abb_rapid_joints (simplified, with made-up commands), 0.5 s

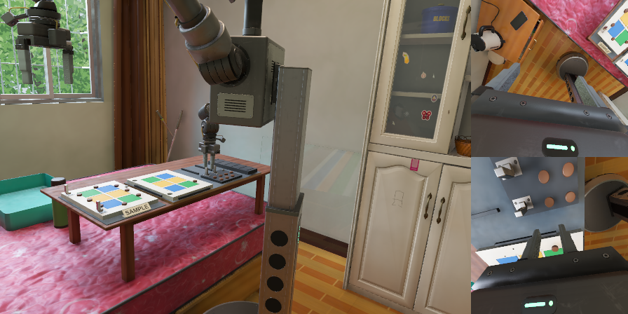R joints 58 62 -96 116 -64 -27 69, 342 -390 881, 1 0 -100, -93 37 0, 36. L joints -16 133 16 105 -72 38 123, 420 506 1311, 0 0 -100, 0 -100 0, 110. Torso joints 887. Base. Camera -243 1154 1337, 27 -93 -24, -96 -29 5
T_ROB_R: MoveAbsJ [58.3,62.5,-96.0,115.8,-63.5,-27.4,69.3], v10, fine, tool0;
T_ROB_R: g_MoveTo 35.6;
T_ROB_L: MoveAbsJ [-16.1,133.0,15.7,104.8,-72.1,37.9,123.3], v10, fine, tool0;
T_ROB_L: g_MoveTo 110.0;
Set_torso [887.1];
Set_base [0.0,0.0,0.0];

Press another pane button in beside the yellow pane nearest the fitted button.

T_ROB_R: MoveAbsJ [53.5,81.5,-98.7,110.7,-48.1,-19.3,44.0], v300, fine, tool0;
T_ROB_L: MoveAbsJ [-16.1,133.0,15.8,104.9,-72.1,37.9,123.4], v10, fine, tool0;
